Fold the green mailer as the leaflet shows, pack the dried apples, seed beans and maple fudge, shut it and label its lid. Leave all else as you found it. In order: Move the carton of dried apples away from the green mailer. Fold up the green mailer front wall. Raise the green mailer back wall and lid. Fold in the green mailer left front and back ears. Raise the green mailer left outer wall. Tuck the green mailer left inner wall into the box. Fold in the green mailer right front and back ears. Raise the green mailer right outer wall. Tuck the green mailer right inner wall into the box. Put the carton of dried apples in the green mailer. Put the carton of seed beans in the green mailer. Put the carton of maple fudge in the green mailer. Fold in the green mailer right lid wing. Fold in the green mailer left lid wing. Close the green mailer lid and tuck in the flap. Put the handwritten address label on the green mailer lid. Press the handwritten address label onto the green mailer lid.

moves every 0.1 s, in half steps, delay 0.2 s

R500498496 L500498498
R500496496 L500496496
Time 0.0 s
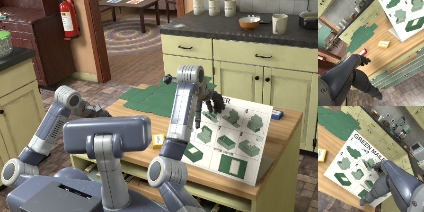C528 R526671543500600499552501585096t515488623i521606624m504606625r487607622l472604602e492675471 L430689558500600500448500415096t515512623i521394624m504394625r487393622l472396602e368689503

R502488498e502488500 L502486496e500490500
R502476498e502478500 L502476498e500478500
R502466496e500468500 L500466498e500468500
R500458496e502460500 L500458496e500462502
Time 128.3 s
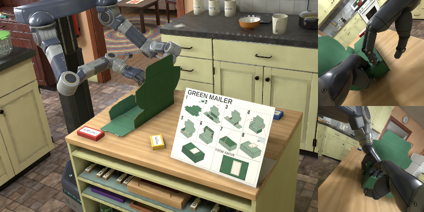C528 R463708701550585482560452436049t515516624i521583625m504578625r488578621l473580609e374680665 L478715691497600496564505576005t516467624i521446625m504447625r488446621l473446609e468685777

R501526499i499489500 Lt501494499m500503499
R503530500i499488500 Lt501495499i500504499m500502499
R503536500i499487499
R501538499i499486499
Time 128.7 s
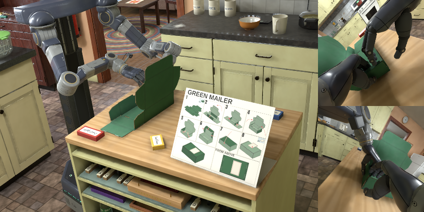C528 R463708701550585482560451436049t515516624i521583626m504578625r488578621l473580609e374680665 L478715691497600496564505576006t516467624i521446625m504447626r488446621l473446609e468685777

R503538497i499484499e500500500
Ri499482499e503498500 Lt501494498i500505498m500503498
Ri499480499 Lt502493498
Ri499479498 Li500505498
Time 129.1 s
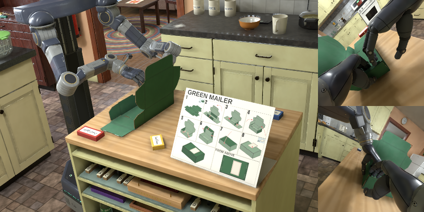C528 R463708701552584482559450437050t515516624i521585625m504578625r488578621l473580609e374681665 L478715691497600496564505576006t516467624i521446626m504446626r488446621l473446609e468684777

Ri499478498
Ri499477498
Ri499477498 Lt502494499
R501530499t500503501i499489500m500497501r500497500l500496500 Lt502490497i499507497m501504498
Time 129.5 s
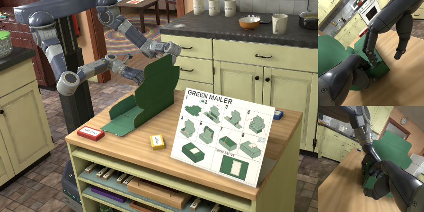C528 R463709701552584481559450437050t515516624i521583625m504578625r488578621l473580609e374680665 L478715691497600496564505576006t516467624i521446625m504446625r488446621l473446609e468684777

R497494497t500504500i499497500m500496500r500495500l500495500 L501508501t504477491i499514494m501508496r500502499l500501500
R490452492t500504500i499499500m500495500e505478485 L501518501t506463482i498521490m501511494r500504498
R486428472508498509500t500508498i499495499m500498499e490468468 L501518501t505467484
R479434454510496508500t500509498i500496499m500498499 Lt503464482l500502499
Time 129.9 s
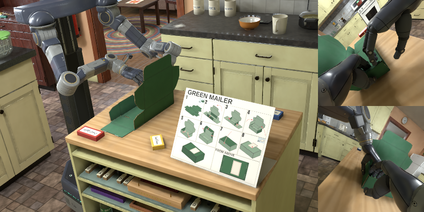C528 R463708701549585482560452436045t515518625i521581626m504575626r488576621l473577609e374680664 L478716691496600496565506576004t517466624i521447625m504447625r488446621l473446609e468685777

R478462425515494511500t500500501i500498500m500499500 L499516501t504461478i497524488m500512494
R477484404519492512500t500496501i500496500e407474449 Lt504459476i497525487r501504498
R478494393522492512500t500500501i500498500e400468453 Lm501513494
R477498391522492512500t501519495i500489498m500495499e405464462
